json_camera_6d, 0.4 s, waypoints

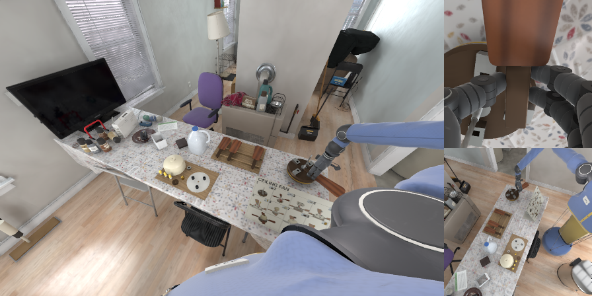R 610 174 1003, -2 69 72, -78 44 -44, 22, tips 0 -23 176, 15 21 178, -15 22 177. Base. Head -23 46. Camera 1742, -1 -69 -72
{"arm": {"position": [0.610, 0.174, 1.003], "rotation": [0.620, 0.578, -0.530, -0.784, 0.436, -0.442], "gripper": 0.022, "thumb": [0.000, -0.023, 0.176], "index": [0.015, 0.021, 0.178], "middle": [-0.015, 0.022, 0.177]}, "base": [0.000, 0.000, 0.000], "head": [-0.399, 0.799]}

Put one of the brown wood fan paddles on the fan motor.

{"arm": {"position": [0.661, 0.180, 1.019], "rotation": [0.466, 0.645, -0.605, -0.885, 0.329, -0.331], "gripper": 0.007, "thumb": [0.000, 0.000, 0.166], "index": [0.015, 0.003, 0.170], "middle": [-0.015, 0.004, 0.171]}, "base": [0.000, 0.000, 0.000], "head": [-0.397, 0.799]}
